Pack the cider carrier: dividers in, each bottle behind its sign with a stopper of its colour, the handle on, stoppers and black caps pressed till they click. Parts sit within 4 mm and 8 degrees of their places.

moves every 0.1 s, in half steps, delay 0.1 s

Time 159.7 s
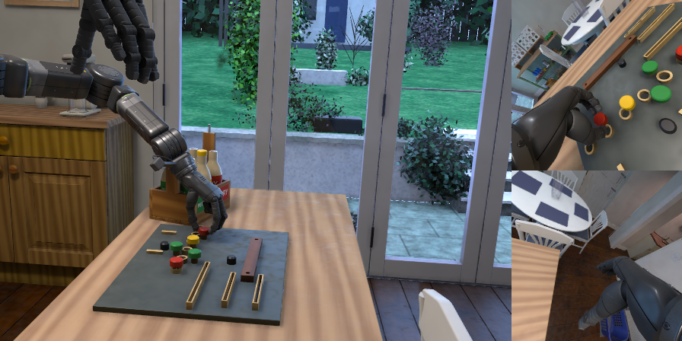C514 R456512417500600500585500447096t515488623i521606624m504606625r487607622l472604602e369500404 L470617577500600500404500529028t515474624i524431625m506432625r490460566l478461560e393536633

L498498499t500496500i500503501m500505500
Lt500501500i500503501m501500500
Li500504500
Li500506500
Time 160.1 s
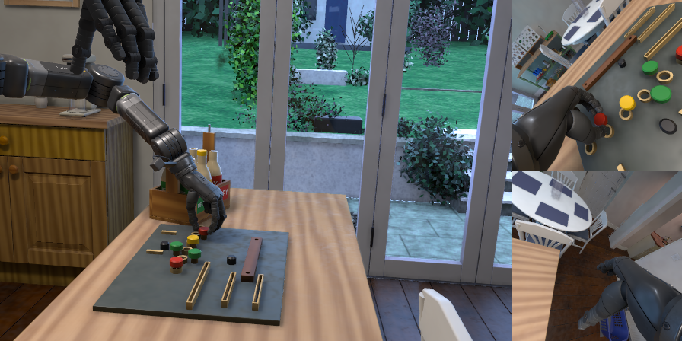C514 R456512417500600500585500447096t515488623i521606624m504606625r487607622l472604602e369500404 L470617577500600500404500529025t515474625i524434626m506434626r490460566l478461560e393536633

Lt500496499i500502499m500503499
Lt501488498i499504499m499506498r500499499l501500499
Lt501484496i499505498m499507497r500500497l501500497
L497492501t501486497
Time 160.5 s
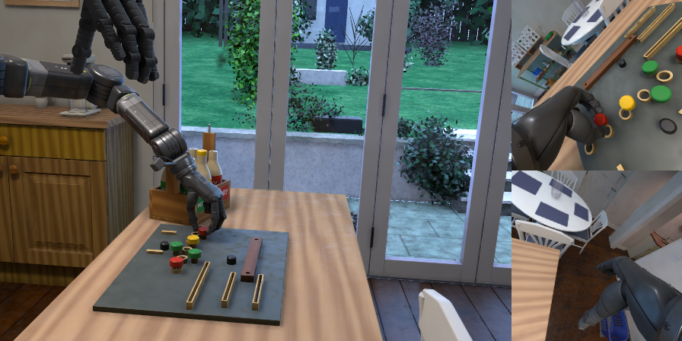C514 R456512417500600500585500447096t515488623i521606624m504606625r487607622l472604602e369500404 L470617577500600500404500529023t515473624i524436626m506435625r490460565l479461559e393536633

L499468502i499507498m500506498r500500497
L500440507r500500497l501499497
L505422531499504497500
L510418557501506498500r500500497
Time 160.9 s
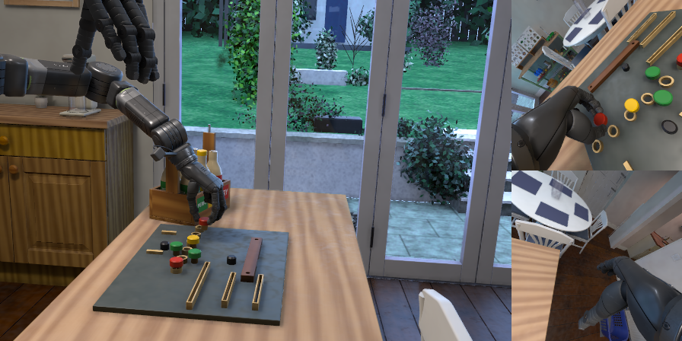C514 R456512417500600500585500447096t515488623i521606624m504606625r487607622l472604602e369500404 L470609578500600500405500530022t516473624i524436625m506436625r490460561l479461555e392534634

L514426581500506500500t500486497m500507498r500500497l500500498
L516436589499506502500t500487497m500506498l500500498
L517444595500506500500r500499498l500500498
L518450597500506500500r500499498l500499498
